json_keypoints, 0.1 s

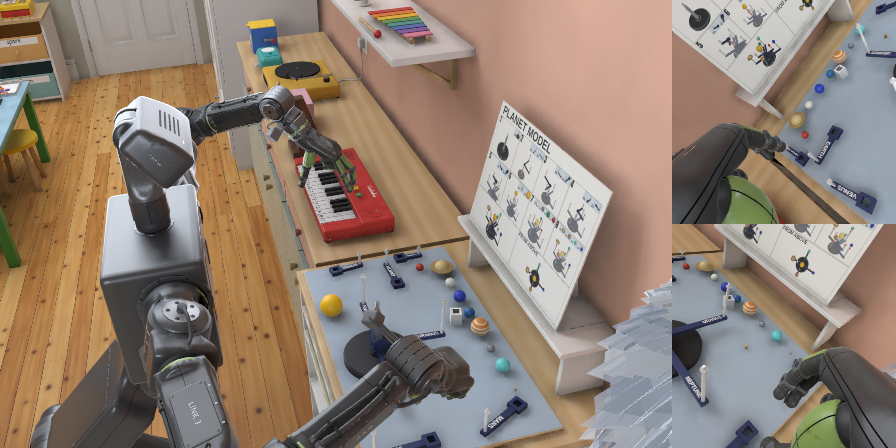R 423 -314 965, -11 27 -96, 90 43 1, 36, tips 15 23 124, 23 74 125, 7 74 125, -10 40 66, -21 39 59. L 393 309 1025, 0 0 -100, -90 43 0, 96, tips 15 12 123, 24 -105 124, 6 -106 125, -10 -40 66, -22 -39 60. Base. Camera 139 -1040 1802, 17 82 -54, 97 -23 -5
{"right": {"points": [437.2, -345.6, 1080.4, 398.4, -325.7, 965.2, 448.5, -301.8, 965.8], "thumb": [15.4, 23.0, 123.9], "index": [23.2, 73.5, 125.1], "middle": [6.6, 73.5, 124.5], "ring": [-10.2, 40.2, 65.6], "little": [-21.3, 39.1, 59.0]}, "left": {"points": [392.3, 308.8, 1145.0, 340.2, 334.0, 1024.9, 445.0, 284.4, 1025.0], "thumb": [15.1, 12.3, 123.0], "index": [23.9, -105.4, 124.3], "middle": [6.1, -106.2, 125.3], "ring": [-10.1, -40.3, 65.9], "little": [-21.7, -38.9, 59.6]}, "base": [0.0, 0.0, 0.000]}

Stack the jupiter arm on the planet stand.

{"right": {"points": [446.6, -325.8, 1053.3, 407.2, -325.3, 936.1, 452.0, -285.6, 936.5], "thumb": [15.4, 19.1, 124.5], "index": [23.1, 73.9, 125.1], "middle": [6.6, 74.5, 125.5], "ring": [-9.7, 40.3, 66.7], "little": [-21.2, 38.9, 60.0]}, "left": {"points": [392.4, 308.9, 1144.9, 340.2, 334.1, 1024.9, 445.0, 284.4, 1024.9], "thumb": [15.0, 12.0, 123.1], "index": [23.1, -105.7, 124.2], "middle": [6.2, -106.2, 125.3], "ring": [-10.1, -40.4, 66.5], "little": [-21.3, -38.7, 59.8]}}
